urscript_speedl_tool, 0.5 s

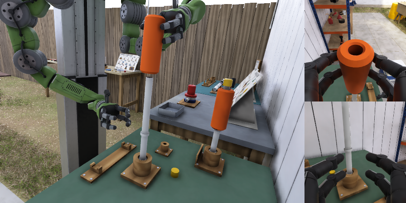R -94 261 582, 60 -1 -80, -80 0 -60, 38, tips 18 -27 147, 18 27 146, -18 27 146, -18 -27 146. L 3 -44 503, -52 42 -75, -82 0 57, 47, tips 18 31 146, 18 -32 146, -18 -31 146, -18 32 146. Base. Camera 418, 3 29 96, 100 -9 0

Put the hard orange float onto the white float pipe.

speedl(in_tool([0.000, 0.000, 0.000, 0.00, 0.00, 0.00]), a=5) # right
rq_move(178) # right
set_thumb([0.000, 0.000, 0.000]) # right
set_index([0.000, 0.000, 0.000]) # right
set_middle([0.000, 0.000, 0.000]) # right
set_ring([0.000, 0.000, 0.000]) # right
speedl(in_tool([-0.036, 0.002, 0.016, 0.02, -0.05, 0.03]), a=5) # left
rq_move(190) # left
set_thumb([0.000, 0.000, 0.000]) # left
set_index([0.000, 0.000, 0.000]) # left
set_middle([0.000, 0.000, 0.000]) # left
set_ring([0.000, 0.000, 0.000]) # left
set_base([0.000, 0.000, 0.000])
